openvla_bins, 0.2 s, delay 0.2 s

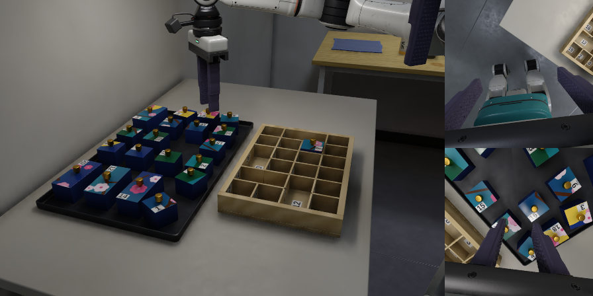R -32 -111 980, 2 89 47, -42 -42 81, 44. L 244 -75 390, 0 88 48, -38 -44 81, 128. Base. Camera 484, -1 -88 -48

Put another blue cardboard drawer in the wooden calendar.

124 136 135 127 124 125 89 128 128 128 128 128 128 255 128 128 128
